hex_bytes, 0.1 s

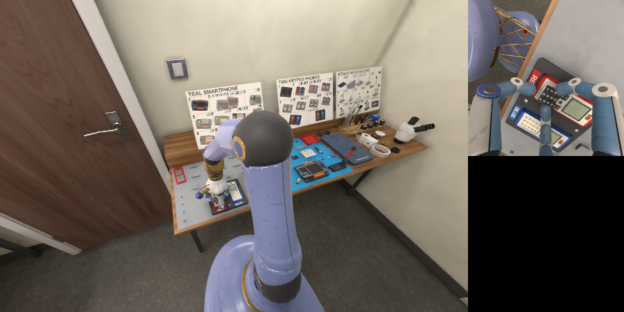R -66 626 359, 4 98 -19, -32 20 93, 35, tips 0 -26 132, 22 12 132, -23 12 132. Base. Camera 648, 0 69 72, 100 0 0

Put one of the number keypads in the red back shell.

800800800800800800AF380080080080C8097FF800800800800800800
